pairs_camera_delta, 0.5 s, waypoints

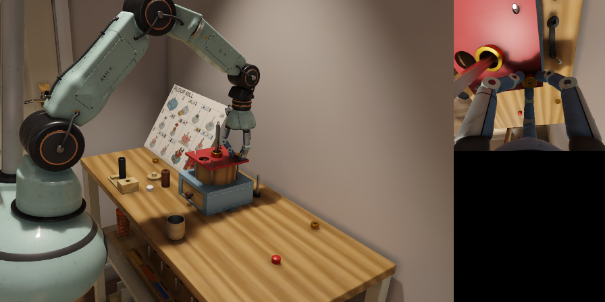R 37 8 1294, -5 93 36, 100 7 -5, 22, tips 0 -18 147, 17 11 147, -17 9 148. Base. Camera 641, 5 -93 -36

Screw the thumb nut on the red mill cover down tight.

position x=+0 y=+0 z=+1 rotation rx=-0.3 ry=+6.2 rz=+2.4 grip=-18 thumb thumb_x=+0 thumb_y=+13 thumb_z=-7 index index_x=-16 index_y=-11 index_z=-9 middle middle_x=+18 middle_y=-9 middle_z=-11 | base forward=+0 left=+0 turn_left=+0.0
